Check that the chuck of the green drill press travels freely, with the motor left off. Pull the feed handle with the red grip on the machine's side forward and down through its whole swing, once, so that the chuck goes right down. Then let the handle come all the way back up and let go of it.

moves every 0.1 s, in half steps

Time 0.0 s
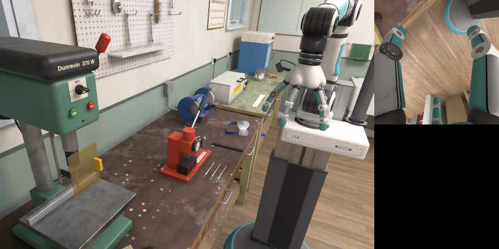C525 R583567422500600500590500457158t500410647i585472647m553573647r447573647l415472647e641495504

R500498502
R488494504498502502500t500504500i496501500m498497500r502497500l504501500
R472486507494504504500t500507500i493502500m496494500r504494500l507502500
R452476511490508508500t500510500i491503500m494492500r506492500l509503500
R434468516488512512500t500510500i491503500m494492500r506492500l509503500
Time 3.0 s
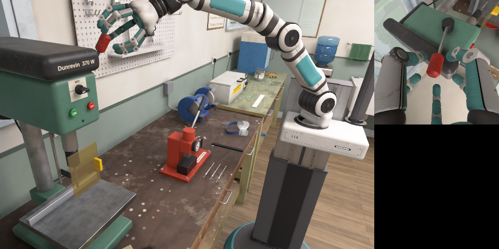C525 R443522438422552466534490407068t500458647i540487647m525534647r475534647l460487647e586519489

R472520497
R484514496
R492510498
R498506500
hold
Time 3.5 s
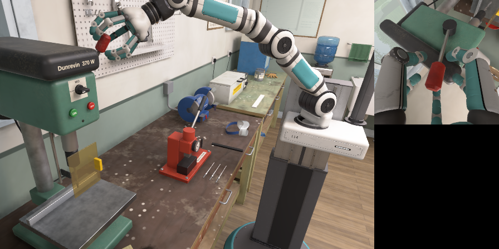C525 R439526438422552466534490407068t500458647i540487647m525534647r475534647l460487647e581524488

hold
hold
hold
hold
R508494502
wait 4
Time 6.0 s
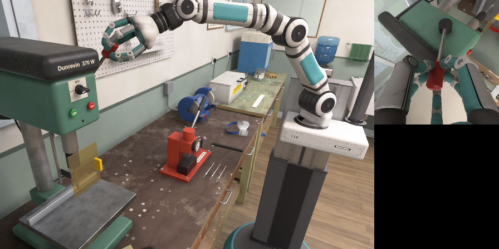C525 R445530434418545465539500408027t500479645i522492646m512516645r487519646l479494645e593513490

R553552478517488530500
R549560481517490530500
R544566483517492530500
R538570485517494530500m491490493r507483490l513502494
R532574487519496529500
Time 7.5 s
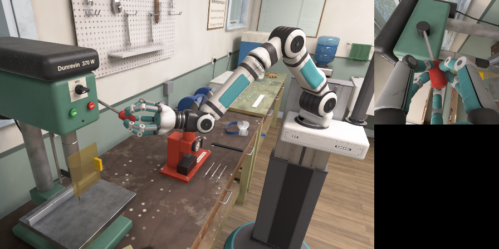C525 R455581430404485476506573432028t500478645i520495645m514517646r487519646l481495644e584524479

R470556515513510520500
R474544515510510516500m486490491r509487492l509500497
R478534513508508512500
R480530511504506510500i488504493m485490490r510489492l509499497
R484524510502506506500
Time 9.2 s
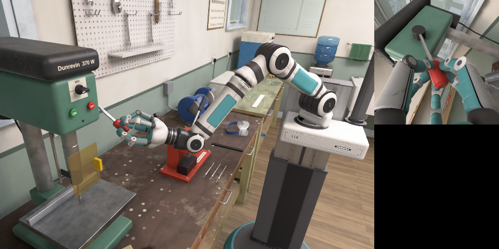C525 R450588432406474480491578438028t500478645i520495645m514518646r486516645l482494644e576535476

R532456489483486466500
R530448489481486467500i487500493m484489489r515492491l508499497
R528444491481488467500
R524440491479488467500
R520434493479490469500t500510495i491499496m485491491r516494492l506498498
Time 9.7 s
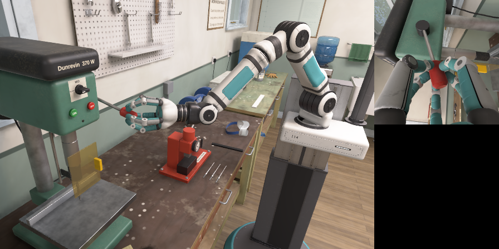C525 R457574429404496472519565426028t500479645i519495644m513518646r486517646l481494645e592516482

R516430496479490469500t500511495i489499496m484490490r517493491l507499497
R510426498479492469500t500510496i491498497m485491491r517494492l506499498
R504424502477494471500t500511495i489499496m485489490r518492490l508500497
R498422504477496471500t500512494m485488489r519491489l509500496
R490422506479496471500i489498496l509501495
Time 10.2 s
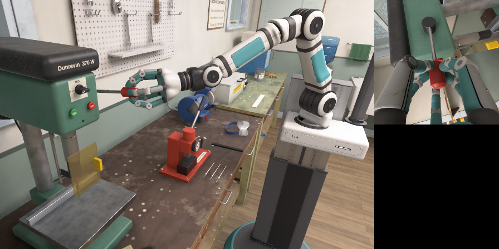C525 R459558428407515467536543417028t500479645i519495644m512518645r485518646l481493646e603507489

R484422508479498471500m486489490r520491489l509502495
R476426511481502471500
R470428513481504471500
R464432515483506470500i488496496m489488492l509503495
R460434517483506472500
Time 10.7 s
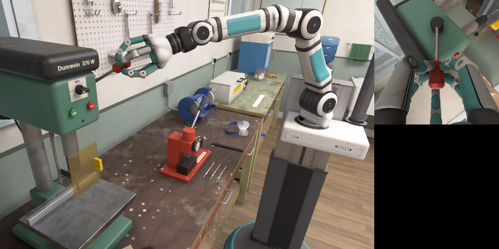C525 R452537432415538464543511410028t500480645i520496644m510519644r484518647l481492646e601508491

R459446519485506476500m490488492l509506494
R461456519487508480500i486496494r521491488
R464466517490508486500i486495494m492488493l510507494
R470474515492506490500i486495495m494489495r517487488l511509493
R478480511494504494500i487495495m496490496r509485490l512510492
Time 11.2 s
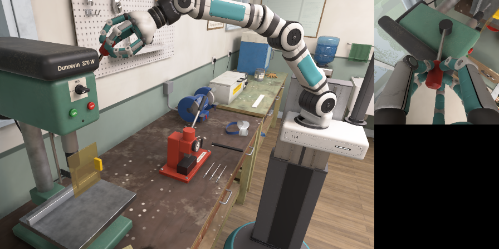C525 R442527436421551466536493407025t500479645i520495644m507517642r496521644l479491647e586519489

R482486509494504498500m497491496r502485493l513512491
R486490508496502500500
R490492506m498491497r501484493l515513491
Rt500513493m499491497r500483493l515513490
hold
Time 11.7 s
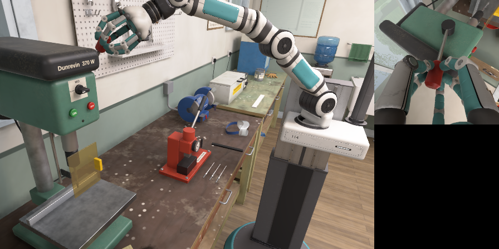C525 R440525438422553466534489407025t500479646i520495644m508516643r495521644l478491647e580525488

Rm500491497r498482493l515514490
R494494504r497481492l515514489
Ri487495496m501491498r496480493l515515489
hold
Rt500510494i491496497m500494498r499485494l512511492
R496492504t500503499i497501499m499498499r500495499l504503498
Rt500499500i500502499m499501499r499500500l500499500
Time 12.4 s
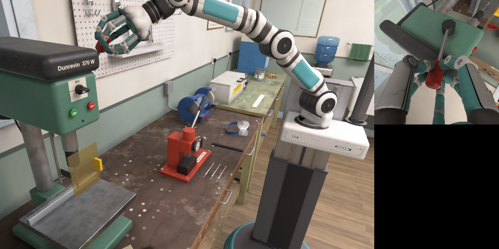C525 R439525438422553466534489407026t500479645i521493645m511516644r496522644l478492647e580525488

R498492504i500502499r499500500l499499500
R500492504t500499500i500501499m498500499r498500500l498499500
Rt500498500i500500499m498500499r497499500
R502492504t500496500i502500499m499502499r496501500l496499500
R504490504t500492500i506497500m503506500r492504500l493498500
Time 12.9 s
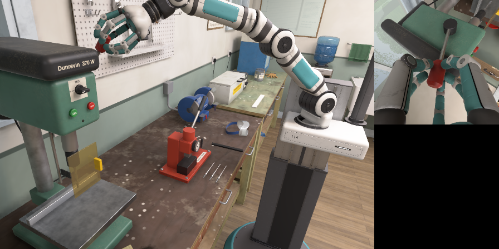C525 R439524438422552466534490407032t500476645i524494645m512519644r494524645l476491647e581524488

R508488504t500489501i512495501m508511501r488508501l490498500
R516484506t500488501i515493501m512515502r484508501l489497500
R526480505t500488501i513495501r488507502l489497500
R540476505i506497501m506506501
R558472502502500498500l496499500
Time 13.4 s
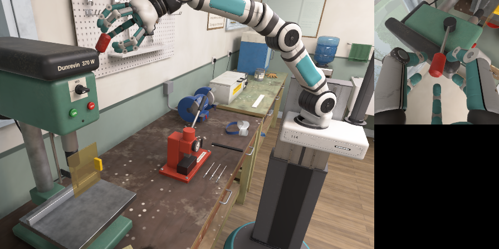C525 R445519439421551466534490407067t500459647i540487646m524534646r477533646l461487647e586518490

R580478502504498496500l498500500
R596488499506496496500r499500500
R604500497508492494500
R602512493510490490500
R590516491512490488500
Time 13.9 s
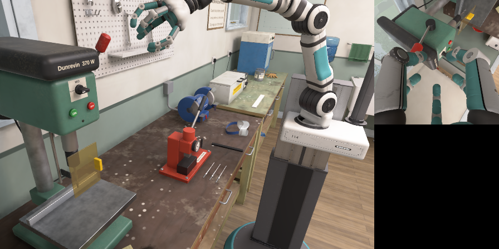C525 R471520438427558465539494408067t500458647i540487647m525534646r476534647l460487647e609503495

R572516494512490488500
R552512497508490490500
R536510499506494494500
R522504499504496496500
R514502500
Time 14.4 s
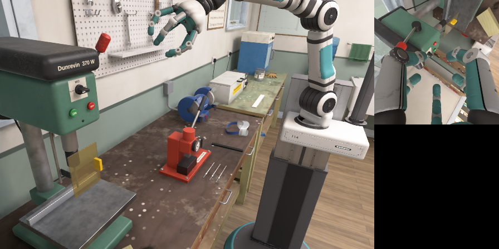C525 R482523437433565464545497411067t500458647i540487647m525534646r476534647l460487647e617500497

hold
hold
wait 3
R500498504
hold
hold
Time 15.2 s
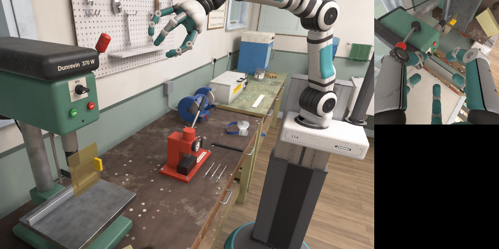C525 R482523437433565464545497411067t500458647i540487647m525534646r476534647l460487647e617500497

hold
hold
hold
hold
hold
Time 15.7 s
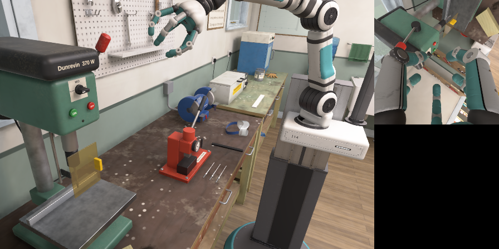C525 R482523437433565464545497411067t500458647i540487647m525534646r476534647l460487647e617500497

hold
hold
hold
hold
hold
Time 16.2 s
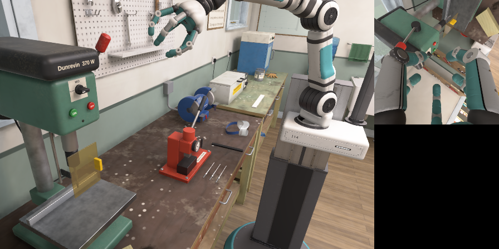C525 R482523437433565464545497411067t500458647i540487647m525534646r476534647l460487647e617500497

done
